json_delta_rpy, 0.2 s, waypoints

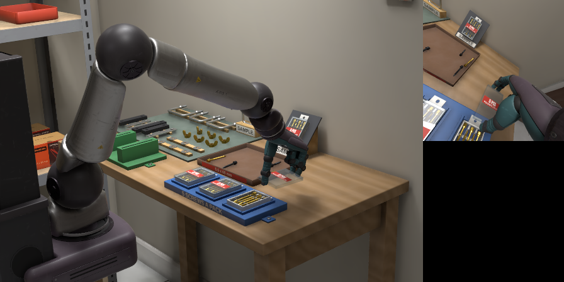R 507 -156 67, -3 10 -99, 100 -3 -3, 83, tips 15 -4 124, 24 94 125, 6 94 125, -10 43 56, -22 42 51. Base. Camera -537 -1192 653, 60 74 -32, 77 -64 -4

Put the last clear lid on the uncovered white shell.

{"arm": {"position": {"x": -65.4, "y": 4.7, "z": -1.3}, "rotation": {"roll": 2.1, "pitch": 1.7, "yaw": 0.1}, "grip": 0.71, "thumb": {"thumb_x": 0.2, "thumb_y": 13.9, "thumb_z": 1.5}, "index": {"index_x": -0.7, "index_y": -6.7, "index_z": 0.7}, "middle": {"middle_x": -0.1, "middle_y": -5.9, "middle_z": 0.0}, "ring": {"ring_x": -0.1, "ring_y": 0.4, "ring_z": -0.3}, "little": {"little_x": 0.3, "little_y": 0.1, "little_z": 0.1}}, "base": {"forward": -0.1, "left": 0.2, "turn_left": 0.0}}
